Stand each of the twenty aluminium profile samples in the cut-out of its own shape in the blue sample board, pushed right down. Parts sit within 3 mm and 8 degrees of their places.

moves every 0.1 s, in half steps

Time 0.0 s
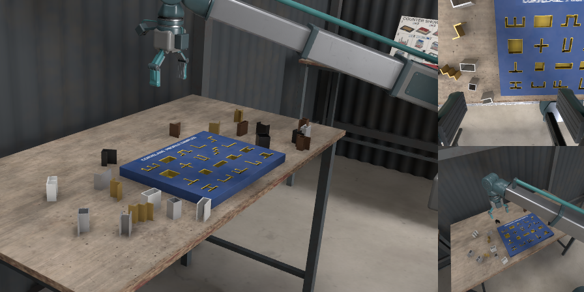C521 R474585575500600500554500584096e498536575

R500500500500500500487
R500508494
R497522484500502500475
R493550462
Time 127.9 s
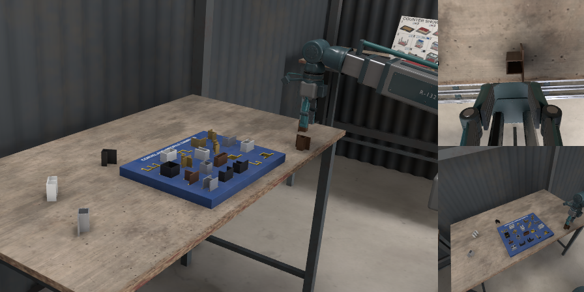C521 R581631654500600500555500584039e601578640

R508522510
hold
hold
hold
R490508506
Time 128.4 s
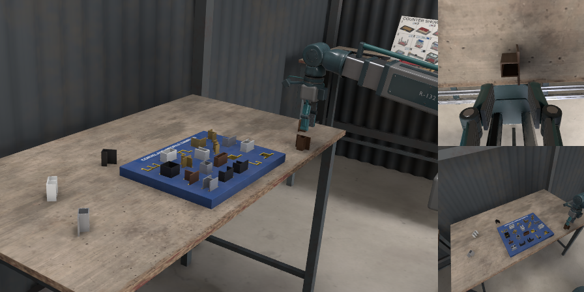C521 R582633655500600500555500584039e602580640

R484522511
R482544511
R488562508
R494558504
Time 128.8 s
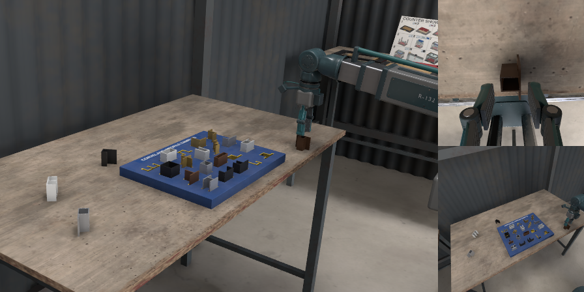C521 R579640656500600500555500584039e600585642

R496544502
R498524500
R500512500
hold
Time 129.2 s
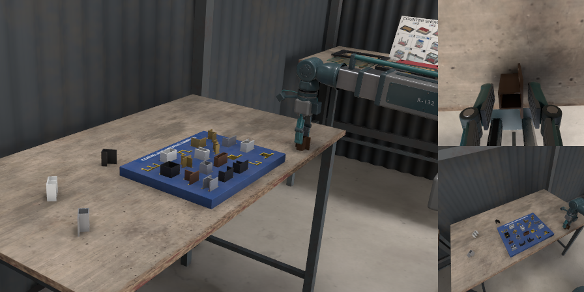C521 R579646657500600500555500584039e599590642

hold
R500500500500500502461
hold
hold
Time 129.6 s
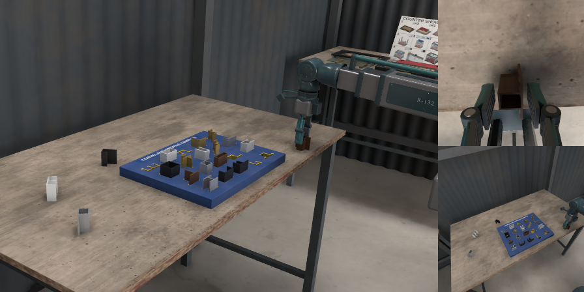C521 R579646657500600500555500584034e600590642

hold
hold
hold
hold
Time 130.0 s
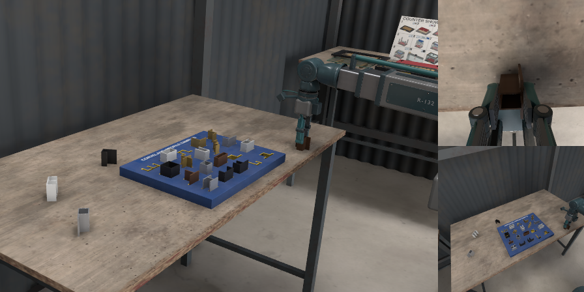C521 R579646657499600500555500584025e600590642

hold
R498486498500502500500
R492470492500506500500
R475448473500522500500
R454438452500538500500
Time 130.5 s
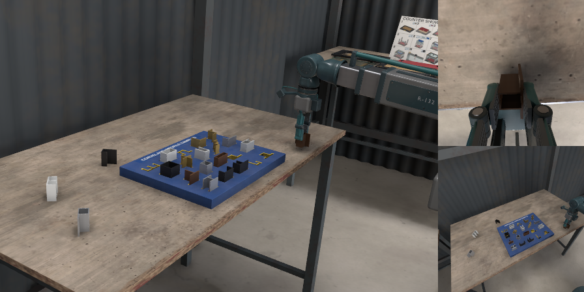C521 R578641655499600500559500581025e599586641

R433444430500562500500
R421458417500578500500
R415476413500590500500
R419488415498596500500
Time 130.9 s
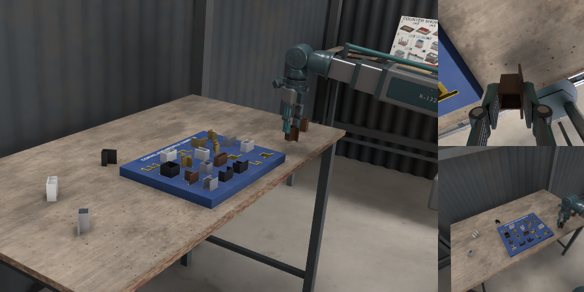C521 R565633642500600501587499549025e587579630

R440494436498602500500
R458498457498606502500
R467500465500606502500
R462504459500600502500
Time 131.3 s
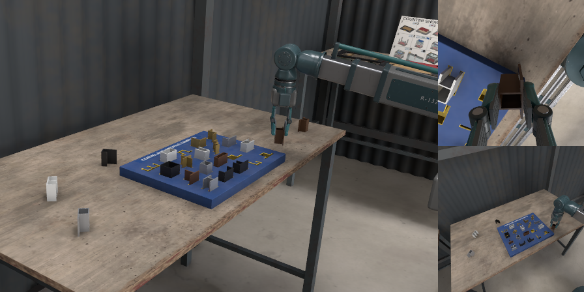C521 R556632632500600501599500488025e579579622

R452510450500582500500
R448518446500564500500
R458524457500540500500
R475524473500522500500
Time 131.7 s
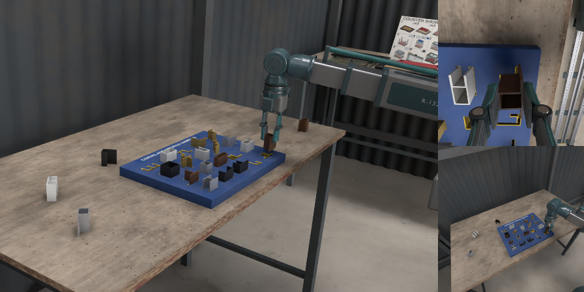C521 R547635623501600501586500448025e571581615

R490516488
R498508496498504502500
hold
hold
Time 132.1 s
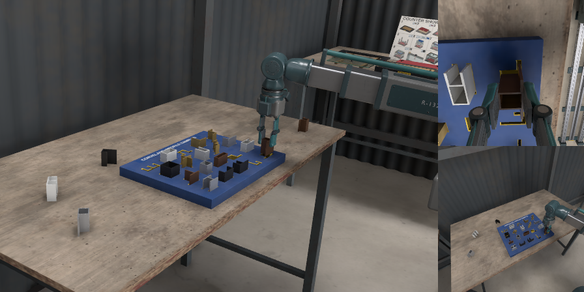C521 R546637622500600500583500445025e570583614

hold
R500504500500500498500
R500510500
R498520500
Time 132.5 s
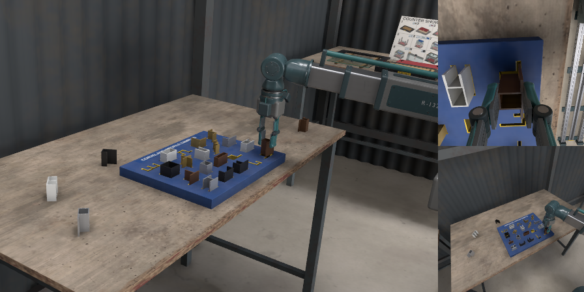C521 R546638622501600500583499444025e570583614

R498528500
R500528500
R500524500
R502516500
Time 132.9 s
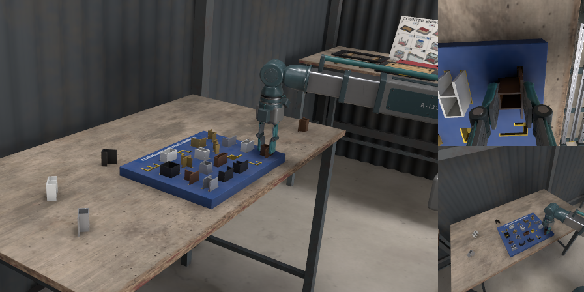C521 R546643622501600500583499445025e570587614

R500508500
hold
hold
R500502500500500500510
hold
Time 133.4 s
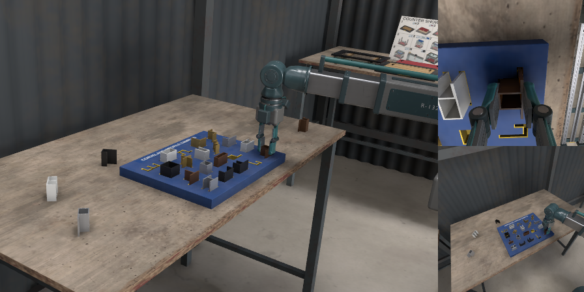C521 R546644622501600500583500445025e570588614

hold
hold
hold
hold
R500484500
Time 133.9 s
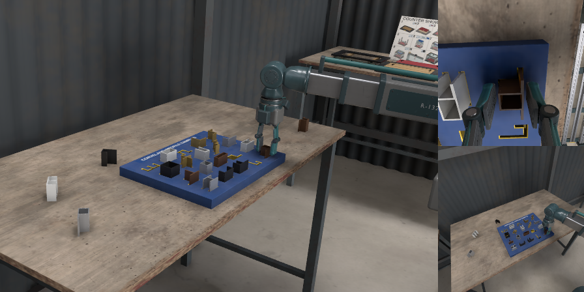C521 R546644622501600500583500445035e570588614

R500464502
R504430512500504500500
R515408527500510500500
R536414565500524500500
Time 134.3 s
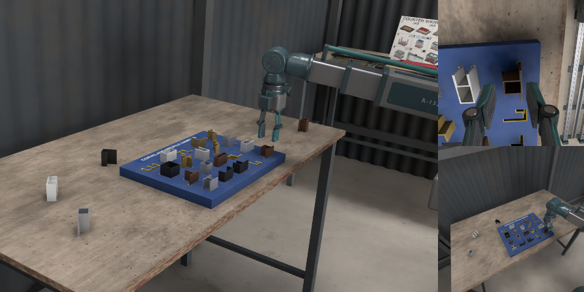C521 R547634624500600500582500443035e570580616

R556442602500540500504
R571472630500556500500
R575490637500568500500
R575496635502576500500
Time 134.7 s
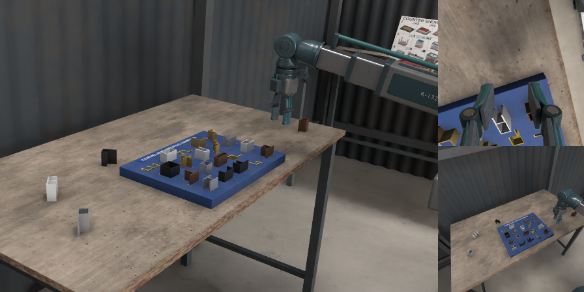C521 R559626647500600500557500418039e580573633

R571498632502584500500
R571500630502588500500
R569500630500590500500
R571500630500588500500
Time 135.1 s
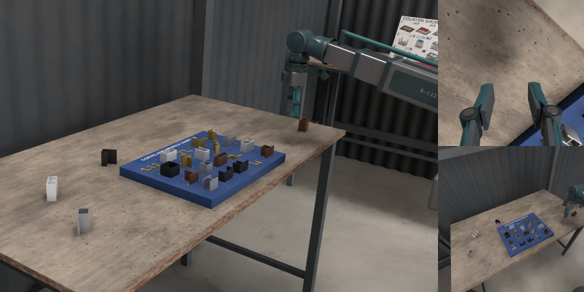C521 R572626670500600500507500400039e590573652

R571500632502584498500
R573504635502574498500
R573510633502566498500
R564520620502552500500
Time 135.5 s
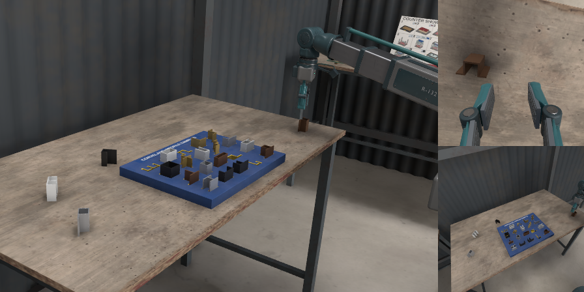C521 R584627693500600500462500407039e600573673

R554530596502538500500
R534536563502522500500
R519534533
R507522514500504500500
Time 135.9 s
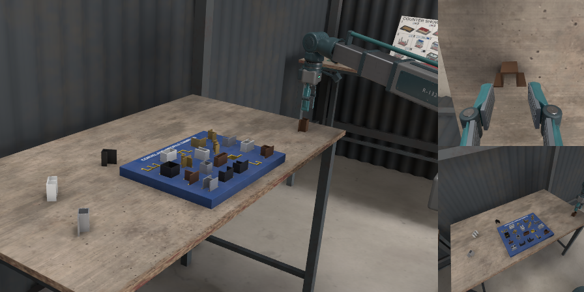C521 R590632704500600500450500413039e606578684

hold
hold
hold
R500514498
R500528498502500500500
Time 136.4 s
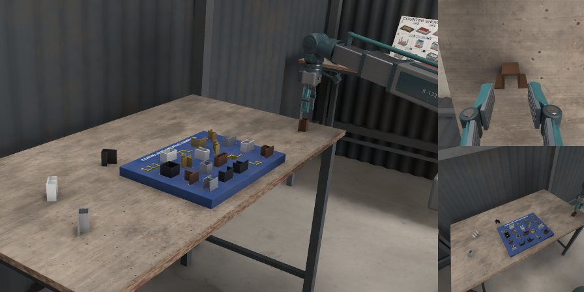C521 R590634704500600500450500414039e606579685

R500550500
R500562500
R500558500
R500542500
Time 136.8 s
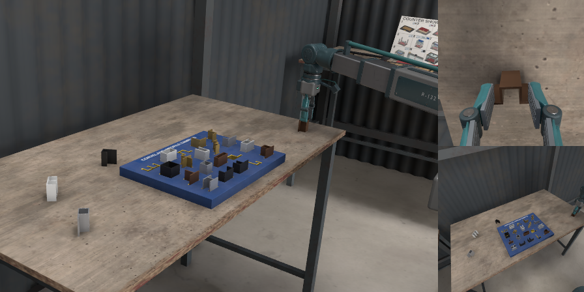C521 R590643704500600501450500414039e606588684

R500522500
R500510500
hold
hold
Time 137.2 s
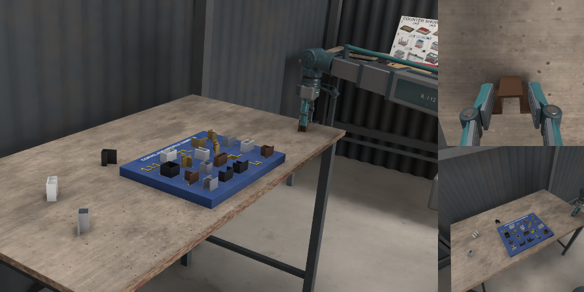C521 R590646704500600501450501414039e606590684

R500500500500500500461
hold
hold
hold
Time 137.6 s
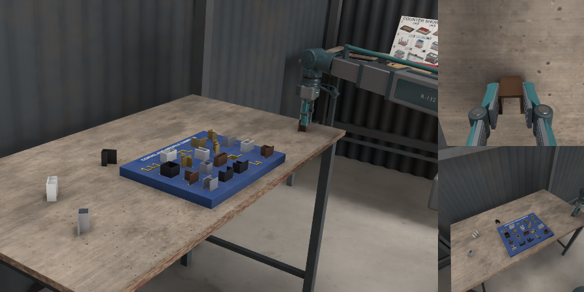C521 R590646704500600501450501414026e606590684

hold
hold
hold
hold
R498484498500498500500
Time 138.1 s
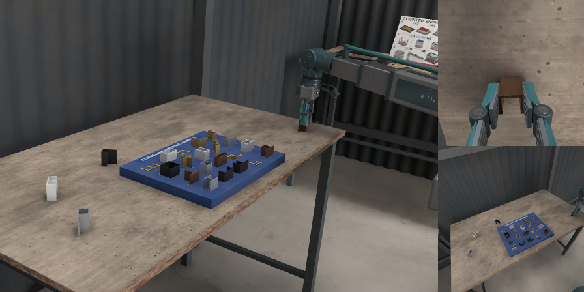C521 R590646704500600501450501414025e606590684

R494462494500494500500
R473434479500486500500
R449416460500474500500
R418422435500456500500
